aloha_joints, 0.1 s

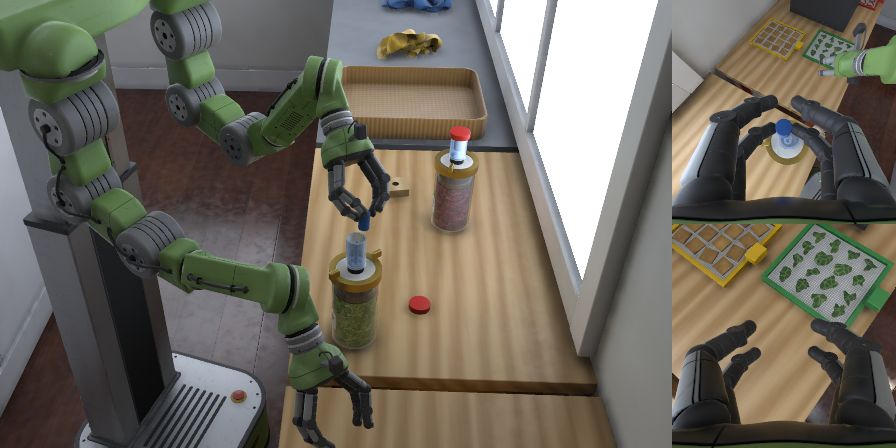R joints 15 -8 66 47 144 81 -93, 640 -396 113, 52 -35 -78, -56 -83 0, 60, tips 18 -38 147, 18 38 147, -18 38 147, -18 -38 147. L joints -22 1 65 75 56 -118 116, 575 -82 326, 52 -52 -68, -70 -72 1, 14, tips 18 15 147, 18 -15 147, -18 -16 147, -18 16 147. Torso joints 752. Base. Camera 881 -1112 1111, -26 75 -61, 94 33 0
[-0.389, 0.018, 1.128, 1.312, 0.977, -2.055, 2.029, 0.11, 0.018, 0.015, 0.147, 0.018, -0.015, 0.147, -0.018, -0.016, 0.147, -0.018, 0.016, 0.147, 0.254, -0.142, 1.155, 0.827, 2.515, 1.418, -1.628, 0.48, 0.018, -0.038, 0.147, 0.018, 0.038, 0.147, -0.018, 0.038, 0.147, -0.018, -0.038, 0.147, 0.752, 0.000, 0.000, 0.000]

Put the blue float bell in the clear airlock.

[-0.409, -0.031, 1.130, 1.344, 0.960, -2.055, 2.026, 0.11, 0.018, 0.015, 0.147, 0.018, -0.015, 0.147, -0.018, -0.009, 0.145, -0.018, 0.008, 0.145, 0.254, -0.139, 1.153, 0.825, 2.515, 1.417, -1.627, 0.48, 0.018, -0.038, 0.147, 0.018, 0.038, 0.147, -0.018, 0.038, 0.147, -0.018, -0.038, 0.147, 0.752, 0.000, 0.000, 0.000]
